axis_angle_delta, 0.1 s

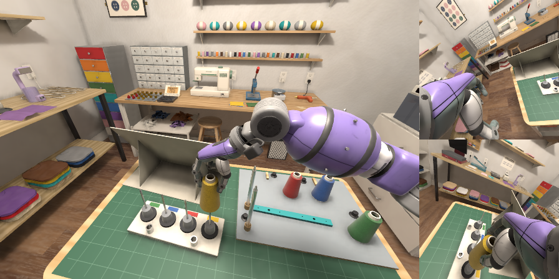R 467 -77 232, -12 10 -99, 65 76 0, 36, tips 14 20 124, 24 70 125, 7 72 125, -10 43 56. L 401 418 441, 0 0 -100, -100 0 0, 40, tips 15 -9 116, 15 -84 116, 7 -43 74, -10 -40 66. Base. Camera 172 -17 560, 83 -16 -54, -19 -98 0

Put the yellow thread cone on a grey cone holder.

right position: -0.1 0.0 -3.2; rotation: -0.67 -0.74 0.00 0.6; gripper: 2.1; thumb: 0.2 2.8 -0.8; index: -0.3 -1.4 -0.4; middle: -0.1 -1.4 -0.5; ring: 0.0 0.0 0.0
left position: 0.0 0.0 0.0; gripper: 3.9; thumb: 0.0 0.0 -0.1; index: 0.0 0.0 0.0; middle: 0.0 0.0 0.0; ring: 0.0 0.0 -0.1
base: 0.0 0.0 0.0
